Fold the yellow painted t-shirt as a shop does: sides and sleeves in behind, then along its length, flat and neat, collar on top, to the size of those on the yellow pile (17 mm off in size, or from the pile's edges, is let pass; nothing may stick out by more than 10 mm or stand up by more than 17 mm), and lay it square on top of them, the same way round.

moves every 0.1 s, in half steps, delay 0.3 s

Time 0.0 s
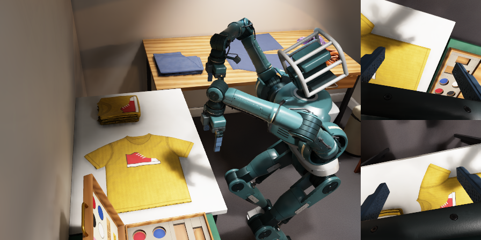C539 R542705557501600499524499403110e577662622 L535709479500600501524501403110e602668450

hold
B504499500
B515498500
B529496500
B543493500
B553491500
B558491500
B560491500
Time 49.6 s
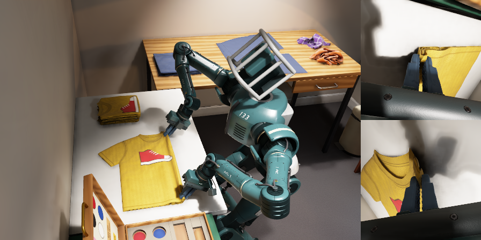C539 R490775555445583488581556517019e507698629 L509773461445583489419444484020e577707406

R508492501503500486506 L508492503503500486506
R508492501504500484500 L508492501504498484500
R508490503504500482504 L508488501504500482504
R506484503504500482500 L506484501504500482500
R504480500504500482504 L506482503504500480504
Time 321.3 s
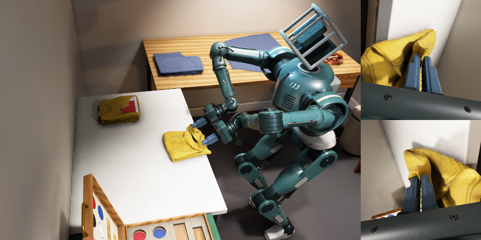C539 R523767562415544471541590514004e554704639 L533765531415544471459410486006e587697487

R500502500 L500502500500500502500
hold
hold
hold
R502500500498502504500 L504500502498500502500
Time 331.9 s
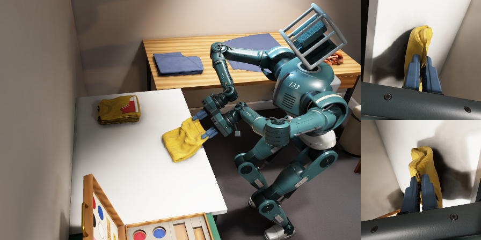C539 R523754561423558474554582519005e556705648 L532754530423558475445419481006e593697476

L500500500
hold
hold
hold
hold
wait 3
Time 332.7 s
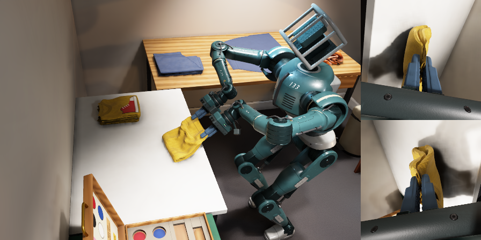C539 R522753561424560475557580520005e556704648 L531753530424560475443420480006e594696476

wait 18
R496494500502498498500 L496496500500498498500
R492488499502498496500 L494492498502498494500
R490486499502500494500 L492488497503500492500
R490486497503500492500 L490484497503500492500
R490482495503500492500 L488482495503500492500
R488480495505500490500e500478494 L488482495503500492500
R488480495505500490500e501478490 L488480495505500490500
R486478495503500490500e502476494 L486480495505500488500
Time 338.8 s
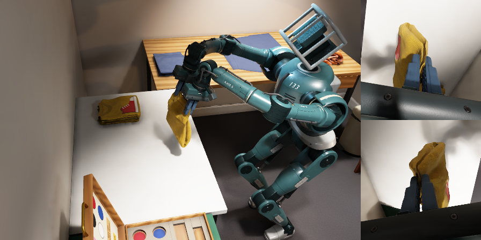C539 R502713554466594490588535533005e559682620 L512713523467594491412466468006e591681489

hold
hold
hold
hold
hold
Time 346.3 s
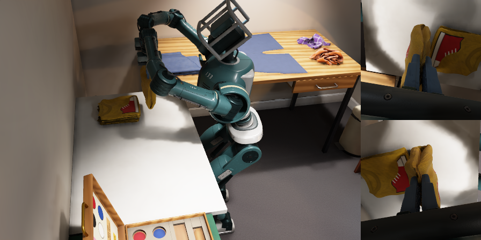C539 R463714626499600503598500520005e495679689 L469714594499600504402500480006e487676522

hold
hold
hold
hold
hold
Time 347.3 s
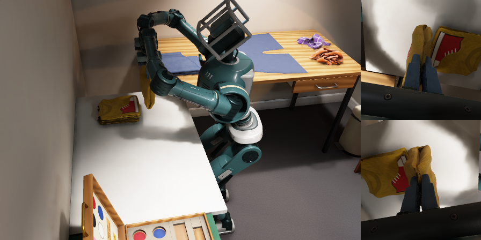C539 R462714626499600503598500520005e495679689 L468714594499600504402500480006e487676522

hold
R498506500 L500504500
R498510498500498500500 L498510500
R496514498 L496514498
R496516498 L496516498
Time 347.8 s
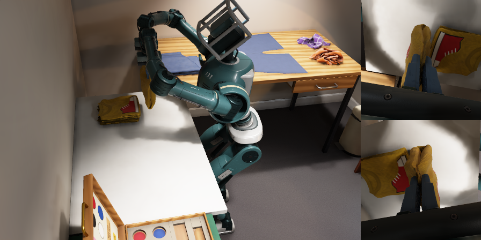C539 R462714626499600503598500520005e495679689 L468714594499600504402500480006e487677522

R494516499 L494516499
R492516499 L492518499
R490516499 L490516497
R488516497 L490516497
R486514498 L488514497
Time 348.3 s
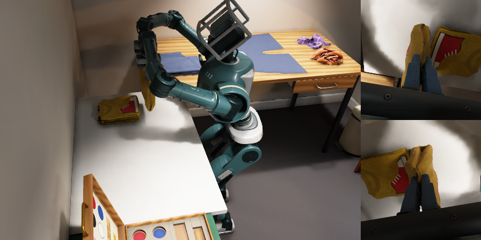C539 R461718626499600503598500521005e494681689 L467718594499600504402500480006e486679521

R483514496 L483514496
R481514496500502500500 L479512496
R477512495 L477512495
R475510495 L477510495
R475508495 L475510493
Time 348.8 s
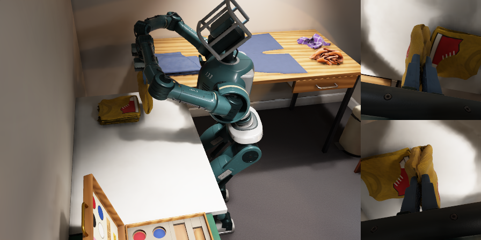C539 R457722625499600503598500521005e492683688 L464722593499600503402500480006e485681521

R475506495 L473508495
R473504495 L473506495
R473504493 L475504495
R473504493 L475504493500502500500
R473504495e492496483 L473504493
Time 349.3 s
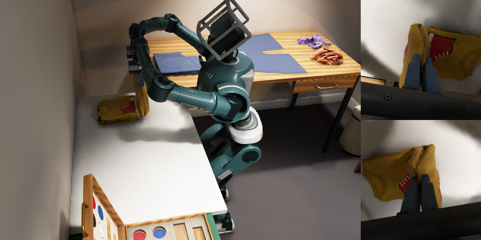C539 R451724623499600503598500520005e490684684 L457725591499600504402500480006e484684521

R475506495 L473506495e499500506
R475506495 L475506495
R475508495 L477506495
R477508495 L477508495
R479508494 L479508496
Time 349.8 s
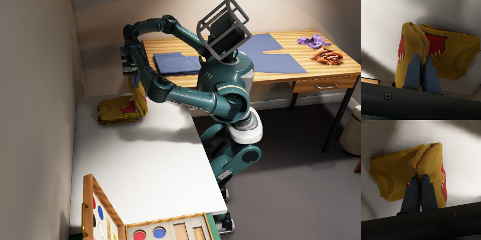C539 R444726622499600503598500520005e487684680 L450726590499600504402500480006e483685523

R479508496 L479508496
R481508496 L481510496
R481510496 L483510496
R483510496 L483510496
R486508498 L486508498
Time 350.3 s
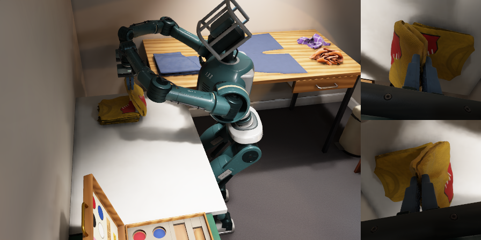C539 R438728621499600503598500520005e485685676 L444728588499600504402500480006e483687524

R488508497 L488508497
R490508497 L490508497
R490506499 L492506497
L494504499
hold
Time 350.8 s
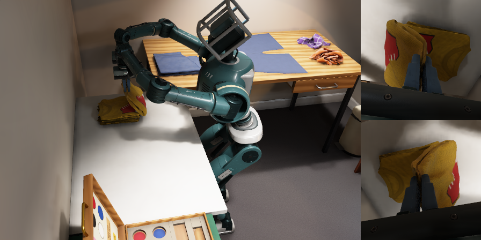C539 R434730620499600502598500520005e483687674 L440731588499600504402500480006e482688525

L500500500
hold
hold
hold
hold
hold
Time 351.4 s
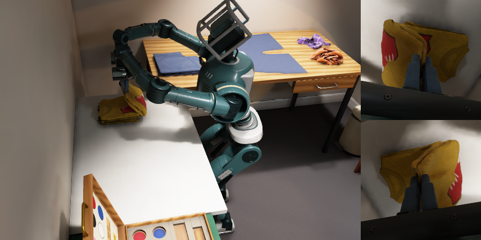C539 R433731619499600502598500520005e483687674 L439731587499600504402500480006e482689525

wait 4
R496502498 L498502498500500498500
R492504497502500500500 L494504499
R489508495 L490506497
R487508495 L488508497
R485508496 L486508498
R483510496 L484510498
R481512496 L481512496
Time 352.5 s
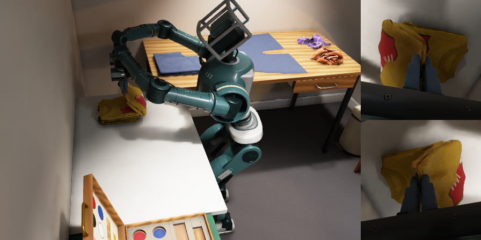C539 R431732619499600503598500520005e482687671 L437732587500600503402501480006e482689526

R479512496 L481512494
R479514496 L481514494
R479514496 L481514496
R479516496 L479516496
R481516496 L479516496
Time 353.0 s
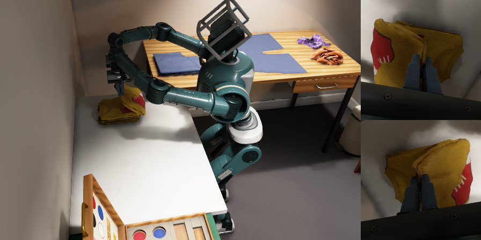C539 R426735618499600503598500520005e480689667 L432736586500600504402501480006e481692528

R479518496 L479518496
R479518496 L479518496
R479520496 L479520496
R479522496 L481520496
R481522496 L481522496
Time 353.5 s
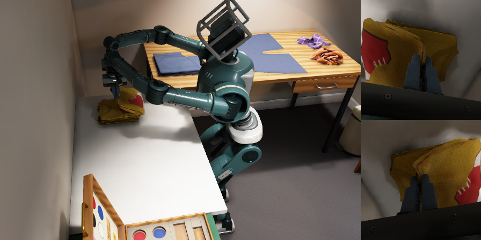C539 R420740616499600503598500520005e478692663 L427740585500600504402501480006e480695532

R481520496 L483522496
R483520496 L483520496
R485520496 L483518496
R486520498 L486520498
R486520498 L488520499
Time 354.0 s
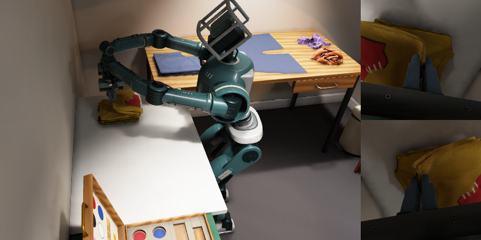C539 R415746615499600503598500520005e477696658 L421746583500600503402501480006e480698535

R488520497e498504484 L490518497
R490518497 L490516497
R490514499 L492516499
R492514499 L492514499
R494512499 L492514499
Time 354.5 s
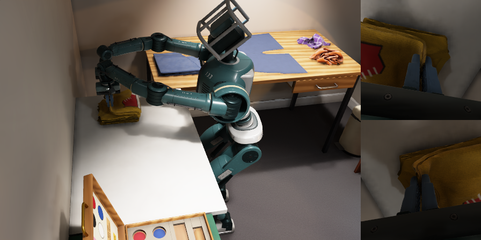C539 R412751615499600503598500520005e476698653 L418751583500600503402501480006e480701539

R494510499 L494510499
hold
hold
R500500500 L500500500
hold
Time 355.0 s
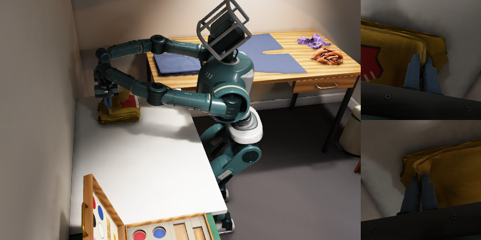C539 R410754614499600503598500520005e475700651 L416754583500600503402501480006e480703541

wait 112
R498502500 L498504498
R494506501 L494508499
R492510499 L492510499
R492510499 L492510499500502502500
R492510497 L492510499
R490510499 L492510497
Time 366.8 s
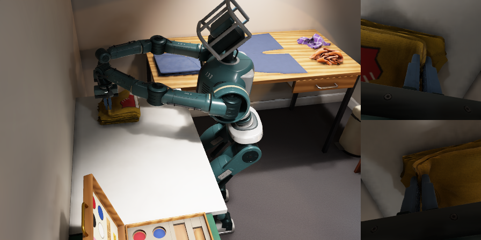C539 R409754614499600503598500520005e475701650 L416755582500600504402501480006e480704543

R492510499 L492510499
R494508499 L494508499
hold
hold
hold
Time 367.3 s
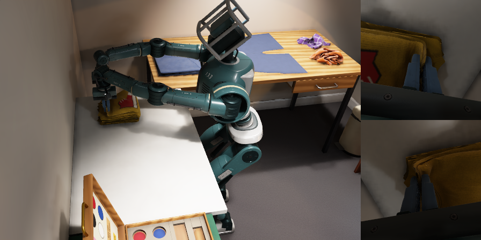C539 R407757614499600503598500520005e475702646 L413758582499600504402500480006e480706546

hold
R500500500500500500510 L500500500500498498510
R500502500500500500520 L498500500500498498519
R496502500498500502500 L494500501500500500500
R490500499498500504515 L490500497498500504518
R486498498499500506500 L486500498499500506500
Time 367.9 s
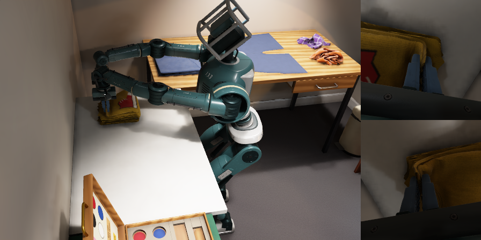C539 R407757614499600503598500520016e475702646 L413758582500600504402500479013e481706548

R483500494499500508512 L483500496499500508512
R483500496497500510500 L484500498499500510500
R486500498497500510500 L483500496497500510500
R488500497 L485500496
R490500497498502504500 L490500499498500504500
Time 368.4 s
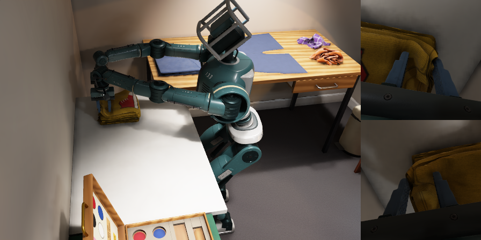C539 R404758613494600502598506520046e475703646 L410758581495600503402496479046e481706548

L494500499
R498498500500500502500 L498500498500500502500
hold
hold
hold
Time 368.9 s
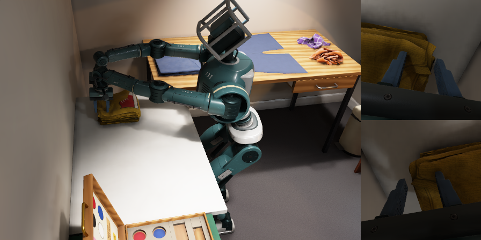C539 R401758613489599500597511519046e475703646 L407758580490599501403491480046e481706549

R500512502498500500500 L500500500496502500500
R500522502496500500500 L502500500492502503500
R498522502496500500500 L502506502
R498516498 L500512498496500502500
R500512498498500502500 L500512498498500502500
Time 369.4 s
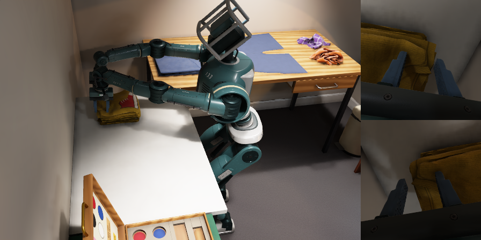C539 R401759613489599499597511520046e475704648 L407758581489599500402490481046e481706549

R498508498498500504500 L498508500498500504500
R496502500499500506500 L494504499498500504500
R494500499 L492502499500500504500
R490498499498500504500 L492500499500500504500
R490500497498500504500 L492498497499500506500
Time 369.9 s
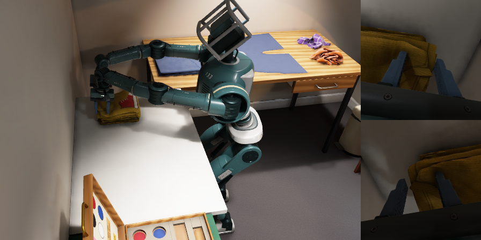C539 R401762613486599497597514519046e475705650 L407760581486599497403486481046e481707547

R492500497499500506500 L490498497e502492502
R492498497 L490498499498500504500e503492506
R492498499500500504500 L492500501498500504500e502498500
R494502499500500504500e502500498 L494502499498500504500e499500494
R496500498e502506504
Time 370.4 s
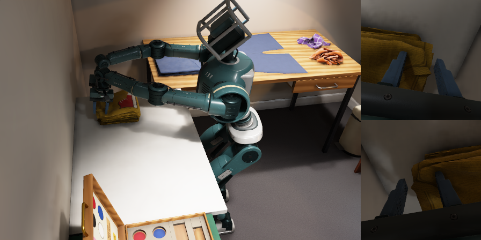C539 R399762612482598496596518519046e475704650 L405760580482598496404482481046e481705547

L498498498500500502500
hold
hold
hold
hold
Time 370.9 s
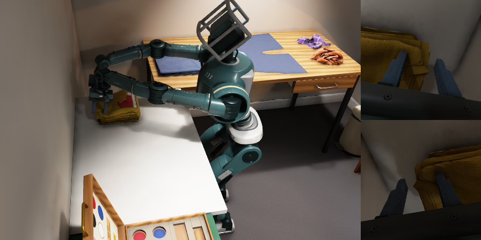C539 R397762612480598497596520519046e475705650 L404760580479598496404479481046e480706546

R500502500
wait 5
R498502500498500502500 L500502500
R496502500498500504500 L498504500
R494502499498500504500 L494504501500500502500
R492502497498500504500 L492502499500500504500
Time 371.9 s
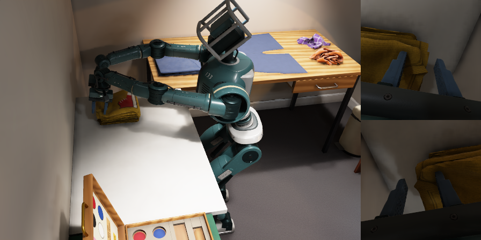C539 R397762612480598496596521519046e475705650 L404760580479598496404479481046e480706546

R492500497498500504500 L492500497499500506500
R492498499498500504500 L490500497499500506500
R492498499498500504500 L490500499498500504500
R490500499499500506500 L492500501498500504500
hold
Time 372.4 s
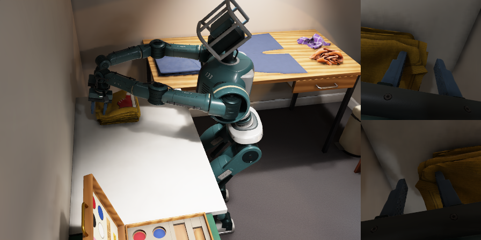C539 R396763612476597495595524519046e475705651 L402760579476597495405476481046e480706546

hold
R500500500 L498500498
hold
hold
hold
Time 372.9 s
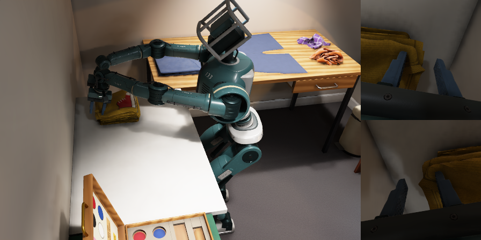C539 R394762611473596494594527519046e475706651 L401760579474596495405474481046e481706546

hold
hold
R500498500
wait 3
R498494500500500500497 L500492498500502502500
R498488500500500502500 L500486498500502504488
R498482500500502504489 L497482494499500506500
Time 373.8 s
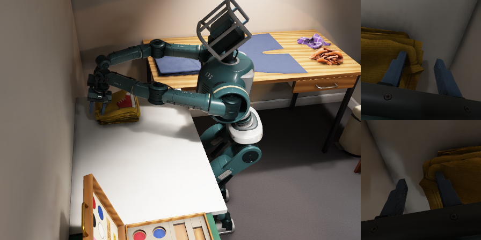C539 R394762611473596494594527519046e475705651 L401760579474596495405473481046e481706546

R494482503499502506479 L495482494499500506480
R488488503499502508500 L489488493499502508500
R486492502499502508485 L485494490499502508485
R484498502499502510500 L483500488499502508500
R482504502499502510487 L483502488499502510487
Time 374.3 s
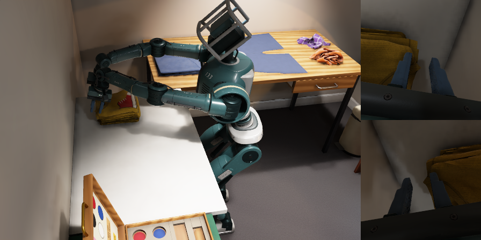C539 R393759612470595494594531517022e475704653 L400756578470595494407469482022e480704541

R484510502499502508500 L485510492499502508500
R486514502499502506500 L485516492499502506500
R490520501498502504500 L489520493498502504500
R494526501498502504500 L493524495498502504500
R498528500 L498528498e500506498
